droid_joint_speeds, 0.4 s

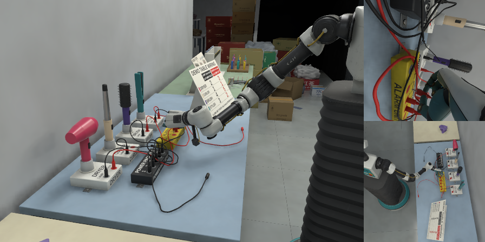R joints -1 43 60 -26 -75 39, 224 -738 877, -71 -53 -47, 58 -81 4, 1, tips 18 35 106, 19 56 108, 6 45 62, -10 43 56, -22 42 51. Torso joints 415. Base. Camera 1300 19 1379, -78 -52 -34, -55 83 0

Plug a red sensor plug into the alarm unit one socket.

[0.01, -0.03, -0.06, -0.04, 0.04, 0.03, 1.00, 0.000, 0.000, 0.000, 0.000, 0.000, 0.000, 0.000, 0.000, 0.000, 0.000, 0.000, 0.000, 0.000, 0.000, 0.000, 0.000, 0.000, 0.000, 0.000]
